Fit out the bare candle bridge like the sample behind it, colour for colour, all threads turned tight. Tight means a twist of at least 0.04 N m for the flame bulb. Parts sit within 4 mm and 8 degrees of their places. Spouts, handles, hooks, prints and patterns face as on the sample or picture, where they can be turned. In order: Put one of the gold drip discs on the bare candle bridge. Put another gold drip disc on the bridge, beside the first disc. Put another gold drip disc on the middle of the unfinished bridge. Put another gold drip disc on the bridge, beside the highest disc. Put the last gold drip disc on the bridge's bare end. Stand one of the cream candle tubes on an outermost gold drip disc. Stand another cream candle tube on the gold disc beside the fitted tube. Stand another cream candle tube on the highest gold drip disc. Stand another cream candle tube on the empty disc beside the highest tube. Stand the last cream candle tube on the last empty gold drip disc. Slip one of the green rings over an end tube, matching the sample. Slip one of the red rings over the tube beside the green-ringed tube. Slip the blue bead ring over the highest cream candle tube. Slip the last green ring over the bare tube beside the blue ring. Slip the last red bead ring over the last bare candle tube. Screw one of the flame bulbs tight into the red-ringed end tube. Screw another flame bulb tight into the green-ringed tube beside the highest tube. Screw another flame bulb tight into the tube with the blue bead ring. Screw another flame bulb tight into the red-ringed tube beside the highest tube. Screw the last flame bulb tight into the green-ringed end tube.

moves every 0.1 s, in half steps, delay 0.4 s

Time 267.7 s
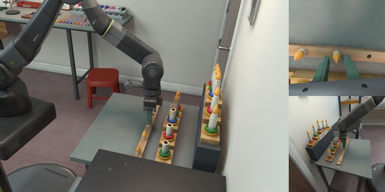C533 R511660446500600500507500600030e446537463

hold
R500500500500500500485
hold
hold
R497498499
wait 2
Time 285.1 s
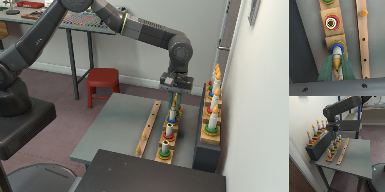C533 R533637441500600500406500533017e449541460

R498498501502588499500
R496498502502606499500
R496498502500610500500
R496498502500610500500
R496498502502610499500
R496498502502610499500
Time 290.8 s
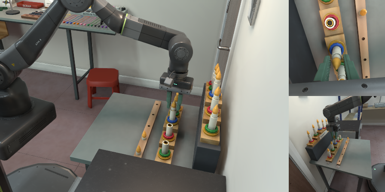C533 R533637441500600500405500532027e449541460

hold
hold
hold
R496498502500500500496
hold
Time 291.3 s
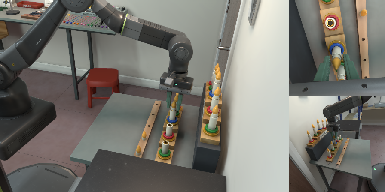C533 R533637441500600500406500533027e449541460

hold
R498498501500506500500
R498500501500546500500
R498500501500588500500
R496500502500606500500
R496500502500610500500
R496500502500610500500
R496500502500610500500
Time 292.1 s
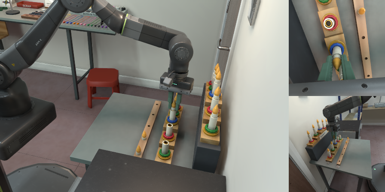C533 R533637441500600500416500555017e449541460

R496500502500610500500
R496500502502610499500
R496500502502610499500
R496500502500610500500
R496500502500610500500
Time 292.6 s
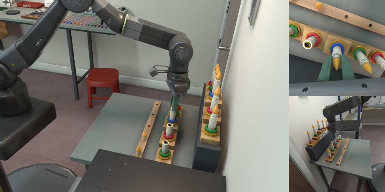C533 R533637441500600500494500600017e449541460

R497500504502610499500
R497500504502612499500
R497500504502612499500
R497498504502610499500
R497498504502610499500
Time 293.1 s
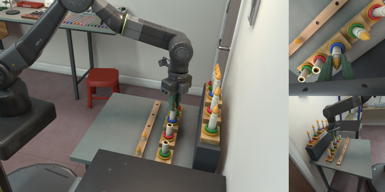C533 R533637441500600500583500556017e449541460

R497498504500610500500
R497498504500610500500
R499498503502610499500
R496500502502604499505
R496500502500566500500
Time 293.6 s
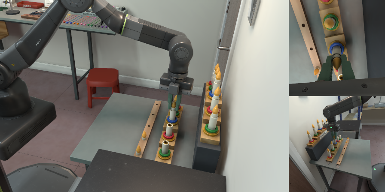C533 R533637441500600500584500446017e449541460

R496500502500526500500
hold
hold
hold
hold
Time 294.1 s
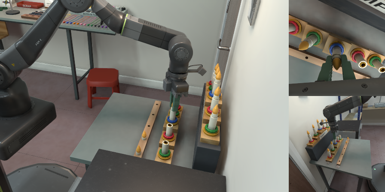C533 R533637441500600500521500402017e449541460

R496500502500502500513
hold
hold
hold
R498498501
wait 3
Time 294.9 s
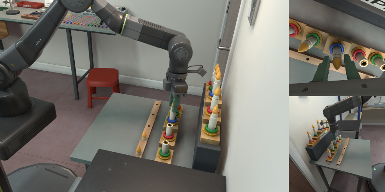C533 R533637441500600500520500402030e449541460

R498474501500464500500
R497450499500430500500
R489440496500414500500
R480444492500406500500
R464466484500404500500
R450492475500404500500
R445514473500404500500
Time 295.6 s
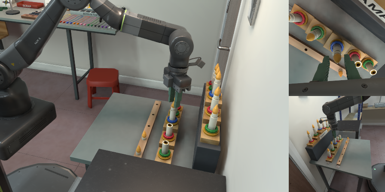C533 R532631441500600500551500414030e448539460

R445526473500404500500
R449534476500404500500
R451538477500404500500
R456542477498404501500
R460546481497402499500
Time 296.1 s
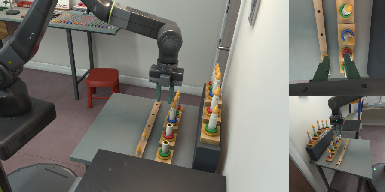C533 R521627435500600500599500487030e440531458

R466552485500402500500
R472554487500406500500
R480554492500414500500
R488546497500426500500
R493526499500456500500
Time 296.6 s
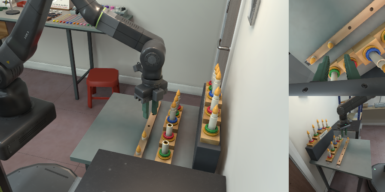C533 R509639429500600500570500571030e436529455

R497508499
hold
hold
R499532503
R499562503
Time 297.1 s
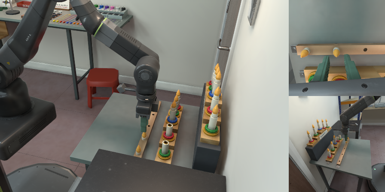C533 R506650427500600501516499599030e439532453

R498560501
R498540501
R498520501
hold
hold
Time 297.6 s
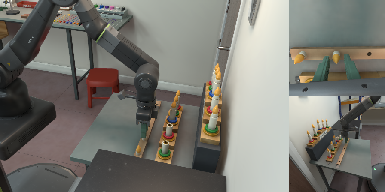C533 R506659427500600501516499599030e443535452

R498498501498498501485
hold
R498500501500500500500
hold
R498496501499494498500
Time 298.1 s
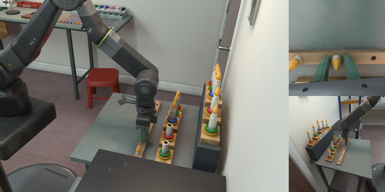C533 R506663427500600500516500599030e446538452

R498482501499464498496
R498466501500432500500
R500456500500412500500
R503454501500404500500
R504452500500402500500
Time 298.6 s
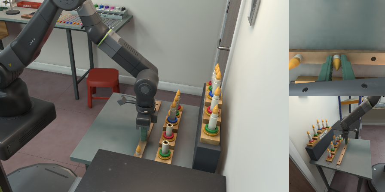C533 R506662427500600500510500599017e445538452

R511452499500400500500
R516456497498400501500
R522460496498400501500
R530466497500400500500
R535472494500400500500
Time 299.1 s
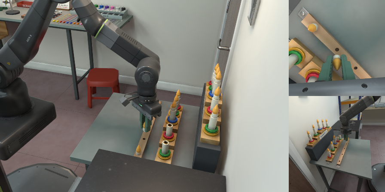C533 R507649427500600500425500566017e440532453

R539478493500400500500
R541480494500400500500
R541484494499400498500
R541486494501402497500
R539490494500406500500
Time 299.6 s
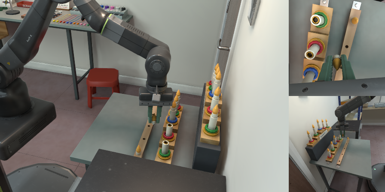C533 R516640425500600500403499477017e442534453

R535494494500416500500
R519498498500448500500
hold
R498498501
hold
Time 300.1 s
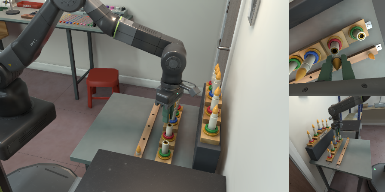C533 R527638424500600500450500413017e446539452

R498500501
R498504501
R498508501
R498510501
R498510501
R498508501
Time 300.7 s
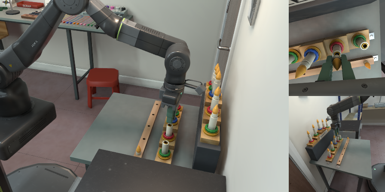C533 R528638424500600500463500407017e448541452

R498508501
hold
hold
R497502504502546499500
R497502504502592499500
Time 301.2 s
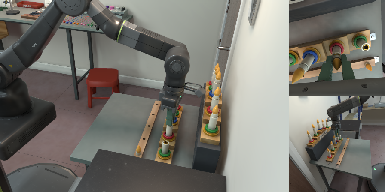C533 R528641423500600500463500407017e449542451

R499502503502608499500
R499502503502610499500
R499502503502612499500
R499502503501612497500
R499502503499610498500
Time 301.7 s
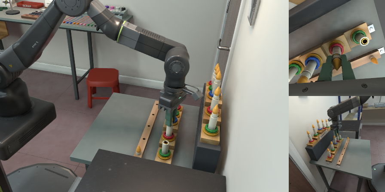C533 R528641423500600500435500424017e449542451

R499502503500610500500
R499502503502612499500
R499502503501612497500
R501502502500610500500
R501502502500610500500
